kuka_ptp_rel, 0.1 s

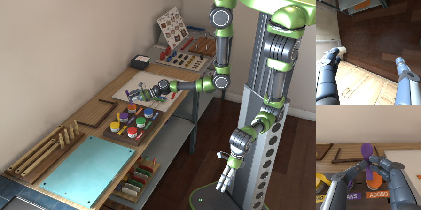R joints 36 -12 93 63 -26 31, 492 -516 161, 54 -76 -37, -79 -61 10, 3, tips 0 -10 144, 12 10 145, -12 10 146. L joints 26 -17 120 5 -109 6, 385 358 166, 50 24 -83, -69 -46 -55, 126, tips 0 75 145, 12 -74 147, -12 -74 147. Torso joints 816. Base. Camera 1107 1171 1305, -36 -75 -56, -90 43 0

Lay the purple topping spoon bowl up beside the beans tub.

R: PTP_REL {A1 -0.66, A2 1.13, A3 -2.64, A4 1.50, A5 0.75, A6 -0.80}
R: GRIP(0.0)
